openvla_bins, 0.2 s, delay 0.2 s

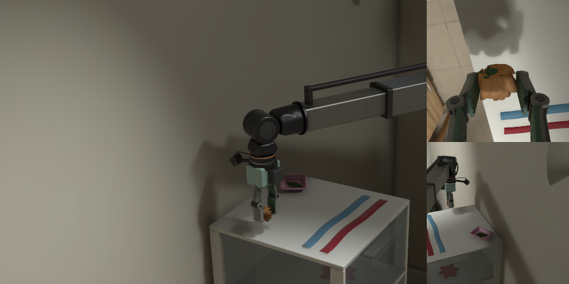R 131 175 1636, 8 93 36, 69 -31 66, 42. Camera 1708, -7 -93 -36

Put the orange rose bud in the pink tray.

136 121 147 128 126 127 112
